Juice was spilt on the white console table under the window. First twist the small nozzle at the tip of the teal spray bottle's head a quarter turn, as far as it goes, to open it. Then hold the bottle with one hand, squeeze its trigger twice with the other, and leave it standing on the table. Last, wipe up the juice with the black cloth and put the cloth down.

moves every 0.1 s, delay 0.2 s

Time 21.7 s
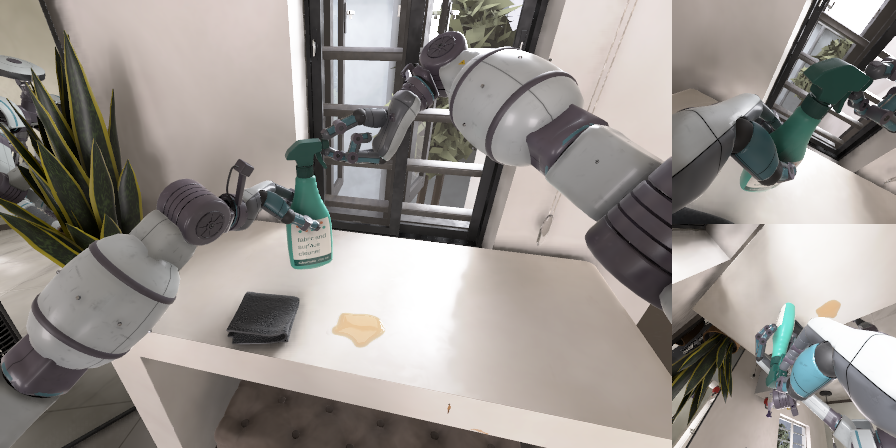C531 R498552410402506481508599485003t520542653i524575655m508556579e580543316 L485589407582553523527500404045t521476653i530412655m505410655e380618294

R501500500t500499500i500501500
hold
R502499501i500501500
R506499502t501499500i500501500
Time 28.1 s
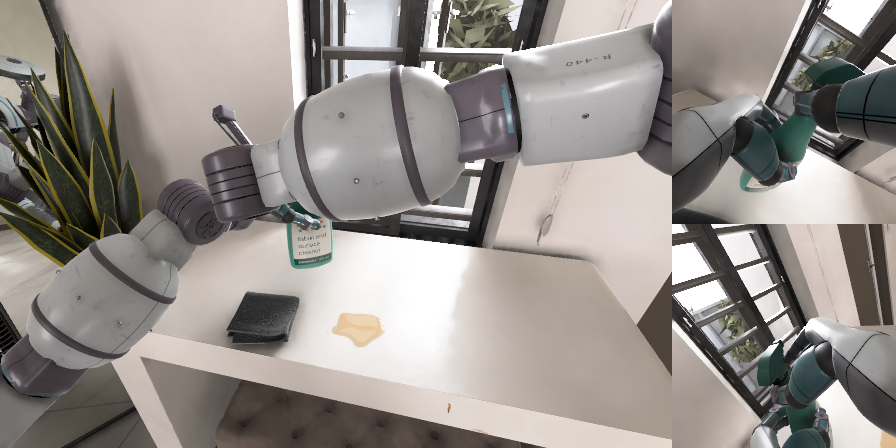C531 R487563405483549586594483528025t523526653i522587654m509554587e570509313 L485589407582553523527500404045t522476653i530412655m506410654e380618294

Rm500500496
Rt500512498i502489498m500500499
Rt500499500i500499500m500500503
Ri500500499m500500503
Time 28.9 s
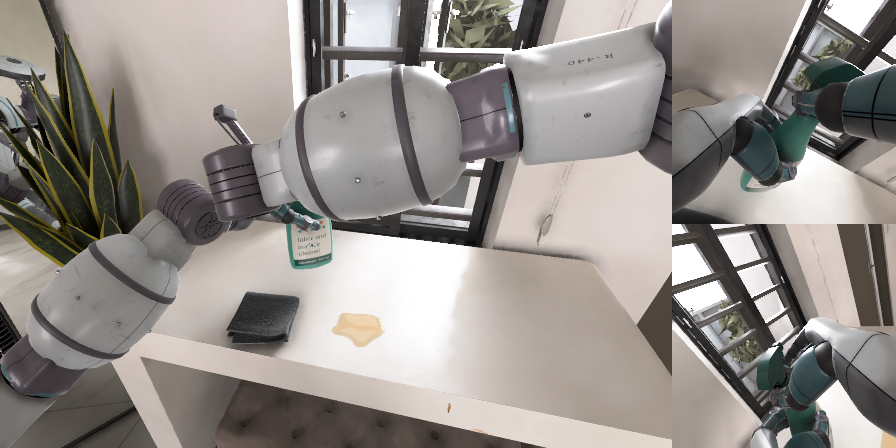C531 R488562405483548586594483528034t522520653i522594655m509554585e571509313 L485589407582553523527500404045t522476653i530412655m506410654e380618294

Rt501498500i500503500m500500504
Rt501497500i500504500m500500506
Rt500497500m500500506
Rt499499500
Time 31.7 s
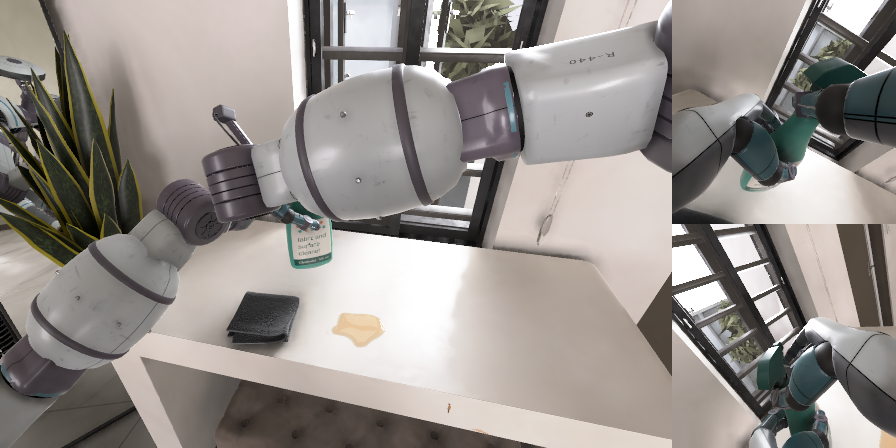C531 R488562404483548586594483528034t522520653i522595655m509554586e571508312 L485589407581553523527500404045t521477653i530412654m506410654e380618293

R505487478t499488500i500512500m500501505
R511487476499501501500i500509500m500501503e513486492 L501499504499498500500
R522490477498502502500 L503501513500494500500
R534493481498504502500m500500501 L506503525500489500500
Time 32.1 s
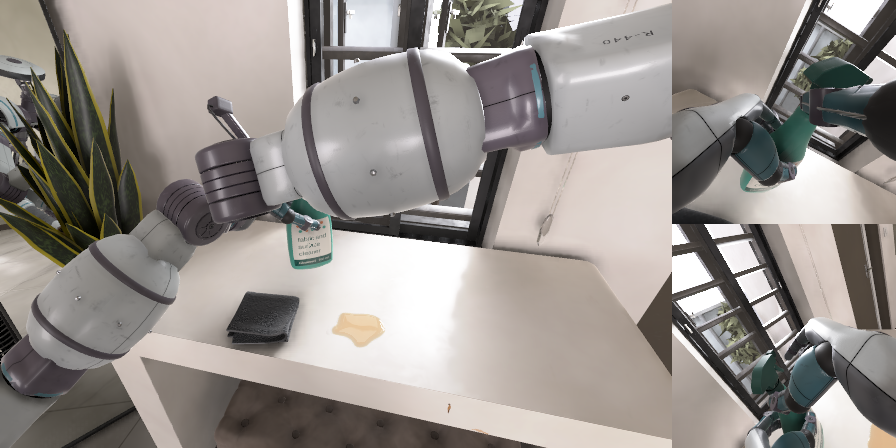C531 R491557396483548586595483528051t522509653i521607655m509554592e576504310 L485589408581553524528499404045t522477653i530412655m506410654e381618294

R544498486497505503500 L510506535500486500500
R549500490497506503500 L511506540500484500500e541509520
R550500491497506503500 L511506541500482501500e544507521
R548500490497506504500 L510505540501482501500e547506521
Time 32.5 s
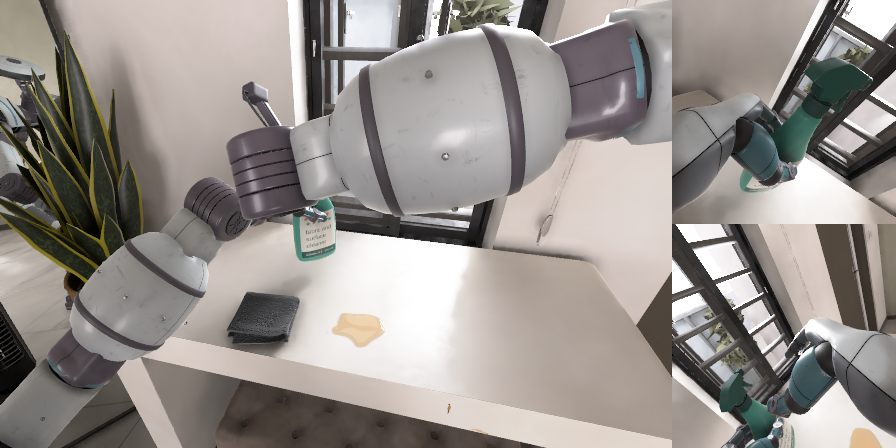C531 R508555389487551585597488522053t522507653i521608655m509554592e590502304 L488592422576553538545499411045t522477653i530412655m506410654e395622301

R548500489497506504500 L511505540501482501500e548503520
R548499489497506503500 L511508537500483501500e545501517
R548499489497506503500 L509510531500486500500e538501513
R548499488497506503500 L505515521501490500500e526503505
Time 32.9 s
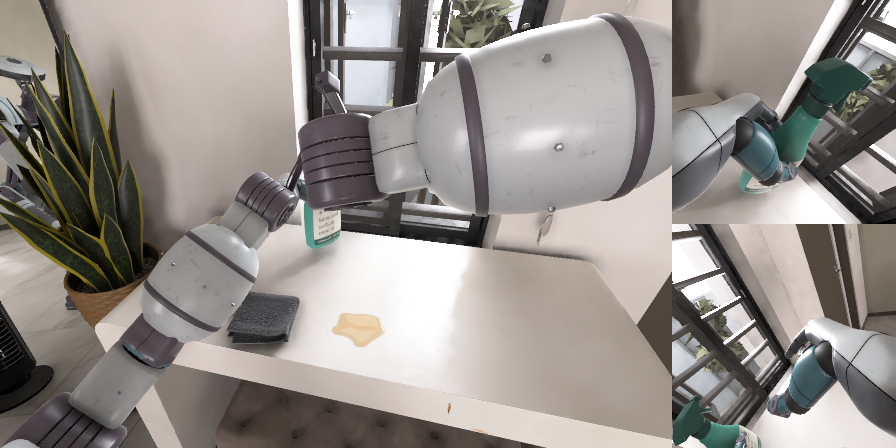C531 R529555384491554584599494514053t522507653i521608655m509554592e607503296 L492595441564553556566500425045t522477653i530412654m506410654e414623309

R547498488497505503500 L502517509e512505498
R542498489498505502500 L500515501e504506495
R534499491498504502500 L499512499e501506496
R522500495498503501500 L500507500500499500500e500503498
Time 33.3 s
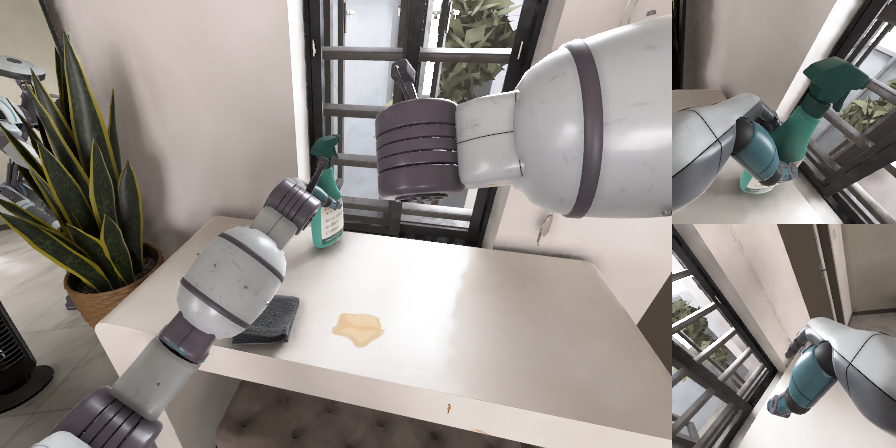C531 R550555379495556583600499506053t522507653i521608655m509554592e622504285 L493602447559553561572500431045t522477653i530412655m506410654e421625310

R510500498 L500503500
hold
R499500500 L499500500t502474494
hold
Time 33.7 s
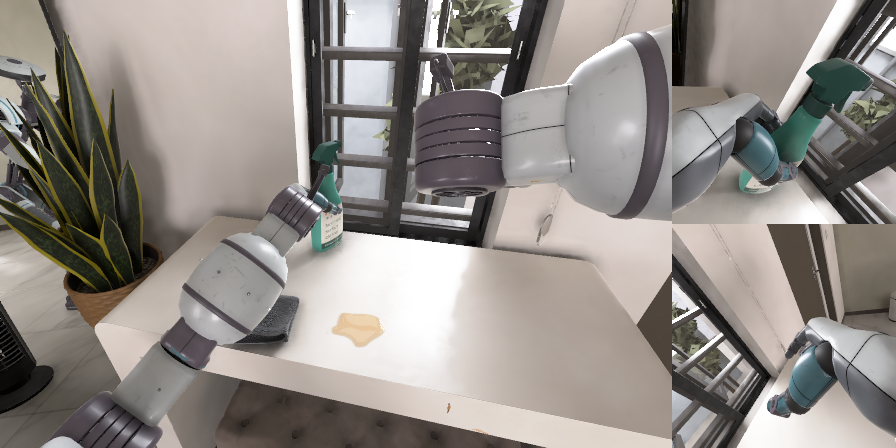C531 R556555378497558582600500504053t522507653i521608655m509554592e627504282 L493603447558553562573500431045t522477653i530412655m506410654e421626309

hold
R500500500 Lt501480496i500512497m500506498
L499500499t500493499i500504499m500502499
Lt500501500i500499500m500499500
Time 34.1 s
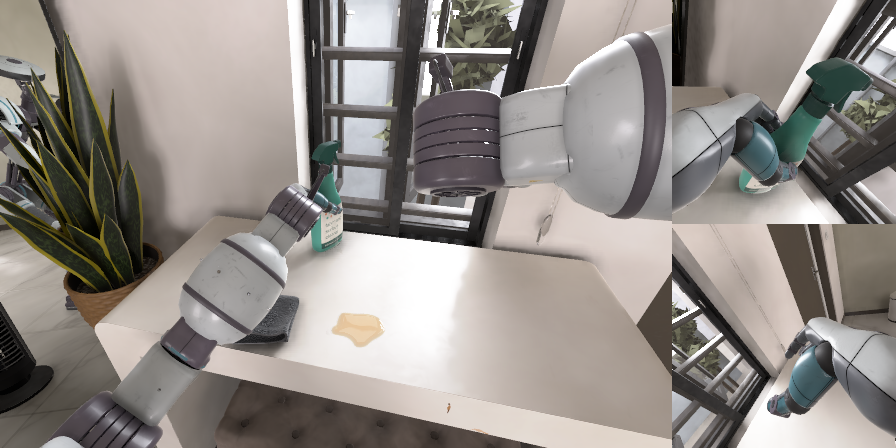C531 R556555378497558582600500504053t522507653i521608655m509554592e626504282 L493603447558553562573500431045t522477653i530412655m506410654e421626309

L499500499
L499499499i500499500m500499500
L498499499t501500500m500499500
Lt500502500i500497500m500497500
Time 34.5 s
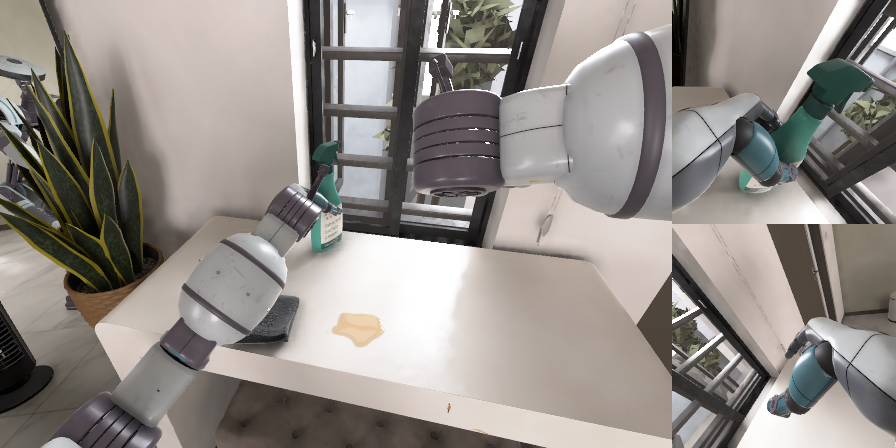C531 R556555378497558582600500504053t522507653i521608655m509554592e626504282 L493603446558553562573500431049t522479653i530410655m506409654e421626309

L498498498t500506500i500492500m500494500
L495495494t500509500i500489500m500491500
L491491490t500509500i500488500m500489500
L486487485t499509500i500489500m500489500
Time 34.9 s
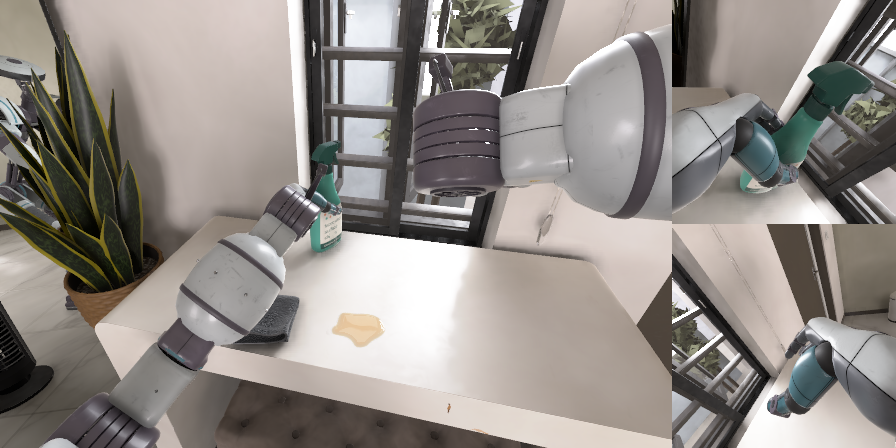C531 R556555378497558582600500504053t522507653i521608655m509554592e626504282 L491602445558553562573500432062t522485653i530402655m506402654e419626308

L482485480t499508500i500491500m500491500
L480488473500500501500t500505500e475502487
L480494466t500502500e471505483
L482504460499500502500e471510476
